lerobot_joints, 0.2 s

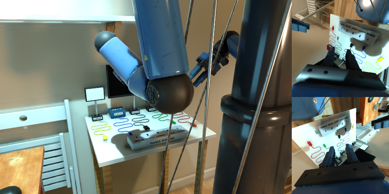R joints 13 -26 137 41 -102 4, 304 -118 1011, 20 61 -76, 0 78 63, 36. L joints 12 -26 137 41 -103 4, 304 119 1012, 20 -61 -77, 0 78 -62, 36. Torso joints 781. Base. Camera -389 386 1225, 87 -36 -33, -38 -93 0
{"right_j1.pos": 12.6, "right_j2.pos": -26.1, "right_j3.pos": 137.1, "right_j4.pos": 41.2, "right_j5.pos": -102.4, "right_j6.pos": 3.8, "right_grip.pos": 38, "left_j1.pos": 12.5, "left_j2.pos": -25.9, "left_j3.pos": 137.2, "left_j4.pos": 41.0, "left_j5.pos": -102.8, "left_j6.pos": 4.1, "left_grip.pos": 38, "t1.pos": 780.6, "forward.pos": 0.0, "left.pos": 0.0, "turn_left.pos": 0.0}

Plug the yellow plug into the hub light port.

{"right_j1.pos": 12.5, "right_j2.pos": -26.0, "right_j3.pos": 137.0, "right_j4.pos": 41.2, "right_j5.pos": -102.4, "right_j6.pos": 3.9, "right_grip.pos": 38, "left_j1.pos": 12.1, "left_j2.pos": -24.0, "left_j3.pos": 134.8, "left_j4.pos": 39.1, "left_j5.pos": -104.2, "left_j6.pos": 3.9, "left_grip.pos": 34, "t1.pos": 780.6, "forward.pos": 0.1, "left.pos": 0.1, "turn_left.pos": 0.0}
